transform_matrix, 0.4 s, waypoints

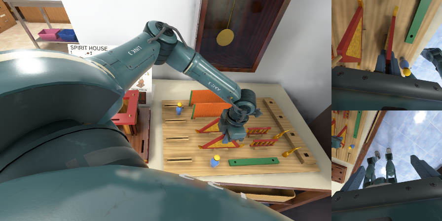R 382 -166 455, 0 0 -100, 0 -100 0, 110. L 472 151 90, 0 0 -100, -63 -78 0, 8. Base. Head 49 49. Camera 81 59 632, 44 50 -75, 75 -66 0
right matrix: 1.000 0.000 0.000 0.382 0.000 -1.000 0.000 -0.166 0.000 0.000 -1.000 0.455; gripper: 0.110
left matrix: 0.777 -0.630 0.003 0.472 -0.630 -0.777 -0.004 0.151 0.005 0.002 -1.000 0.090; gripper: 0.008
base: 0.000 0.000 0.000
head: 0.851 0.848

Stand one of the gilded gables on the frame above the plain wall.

left matrix: 0.777 -0.629 0.003 0.472 -0.629 -0.777 -0.004 0.151 0.005 0.002 -1.000 0.105; gripper: 0.000
